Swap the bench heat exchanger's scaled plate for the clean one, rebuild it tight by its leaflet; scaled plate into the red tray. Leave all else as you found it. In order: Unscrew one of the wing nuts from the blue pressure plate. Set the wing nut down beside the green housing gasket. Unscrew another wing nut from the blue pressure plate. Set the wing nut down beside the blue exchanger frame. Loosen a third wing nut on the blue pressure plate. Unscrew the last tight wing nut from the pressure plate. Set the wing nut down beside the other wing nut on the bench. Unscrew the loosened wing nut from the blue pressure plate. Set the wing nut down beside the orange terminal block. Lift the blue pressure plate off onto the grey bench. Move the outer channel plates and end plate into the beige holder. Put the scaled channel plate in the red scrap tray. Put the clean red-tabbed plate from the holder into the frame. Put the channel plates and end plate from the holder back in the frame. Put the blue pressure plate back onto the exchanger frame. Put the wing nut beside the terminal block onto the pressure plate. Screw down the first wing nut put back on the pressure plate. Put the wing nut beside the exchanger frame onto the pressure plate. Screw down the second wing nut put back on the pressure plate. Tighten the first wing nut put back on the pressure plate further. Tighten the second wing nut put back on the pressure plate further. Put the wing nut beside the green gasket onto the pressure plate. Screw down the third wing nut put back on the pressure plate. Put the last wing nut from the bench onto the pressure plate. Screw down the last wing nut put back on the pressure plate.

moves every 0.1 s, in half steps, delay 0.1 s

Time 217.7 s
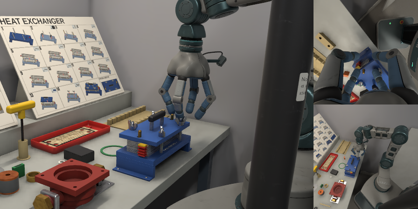C515 R525566482499600500461500408055t500464657i536500657m500538658r464500657e581481439

R501502450
R476500463
R459500488m500506502
R456498505m500507502
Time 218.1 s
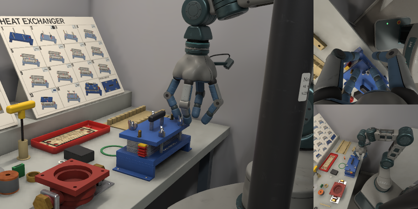C515 R526567473500600501461500408046t500464657i536500657m500529655r464500657e585481436

R474498502m500508502
R495500489m500506501
R506500488m500503501
Rm500500501
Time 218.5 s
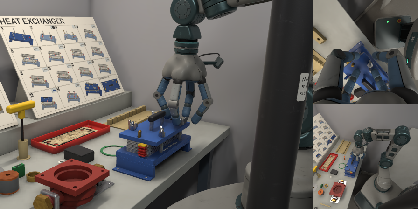C515 R521567472500600500462500408054t500464657i536500657m500537657r464500657e582481438

Rm500498500
hold
Rt500504500i496500500m500493499r504500500
R498500494500500510500
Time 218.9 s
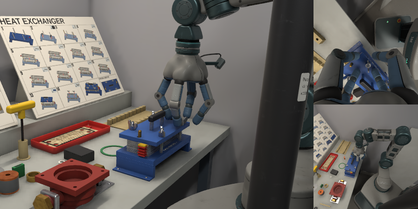C515 R522567471500600500462500408053t500464657i536500657m500537658r464500657e582481438

R497498490500500520500t500510500i490500500m500489500r510500500
R501498487501500524500t500501499i498500499m500497499r502500499
R500498490501500522500t500504499i493500498m500493498r507500498
R498500494501500514500t500509500i492500500m500491500r509500500
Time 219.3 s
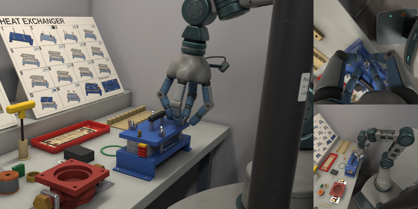C515 R521566470489599501462496408037t500472657i529500657m500528657r471500657e588482434

Ri490500501m500490501r510500501
Rt500509501i491500501m500496501r509500501
Rt500502499i496500499m500496498r504500499
Rt500502500i497500500m500498500r503500500
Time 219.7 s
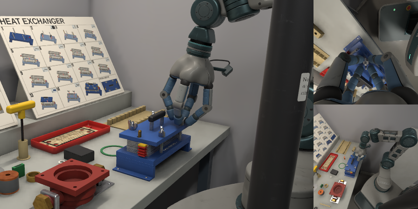C515 R521566469483598501462494408020t500480657i521500657m500520658r480500657e591482432

R500500500497506500500t500502499i497500499m500495499r503500499
R500500500493540500500t500505498i493500497m500492497r507500497
R500500500486580501500t500501500i499500500m500499500r501500500
R500500500483600500500t500503499i496500498m500496498r504500498
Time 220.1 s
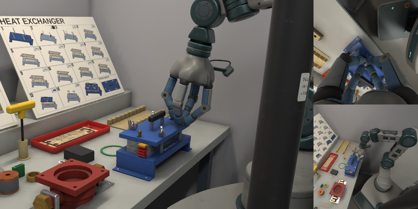C515 R521566469483598500452492413015t500483657i516500656m500516657r484500656e591482432

R500500500481602501500t500505498i493500497m500492496r507500497
R500500500481602501500t500506497i492500496m500490495r508500496
R500500500481604501500
R500500500482604499500i496500498m500493496r505500498
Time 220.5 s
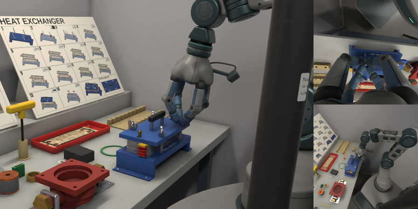C515 R521566469482598500407483469012t500484656i512500654m500515656r488500655e591482432

R501500502480604500500t500504498m500494497r504500498
R501500502481604501500
R503500500481604501500e502496503
R502500499481604501500
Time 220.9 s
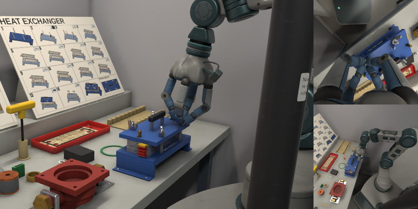C515 R521566469483598500411484543011t500485656i512500655m500514655r488500654e590482432

R502500499481604501500
R500500500480602500500t500503499
R502500499480602500500
R502502499481604501500
